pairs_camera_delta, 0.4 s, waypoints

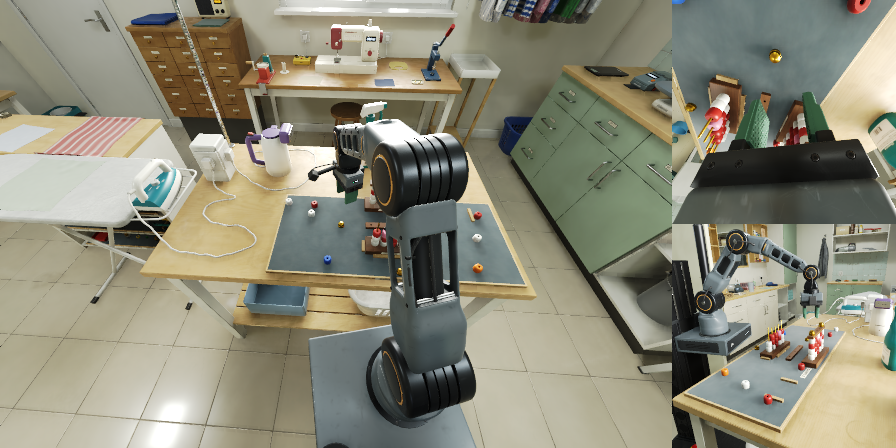R 33 -96 756, 0 63 77, -43 -70 57, 44. Base. Camera 672, 0 -63 -77

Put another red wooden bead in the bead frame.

position x=-109 y=-1 z=+114 rotation rx=+0.3 ry=-11.8 rz=-14.0 | base forward=+0 left=+0 turn_left=+0.0
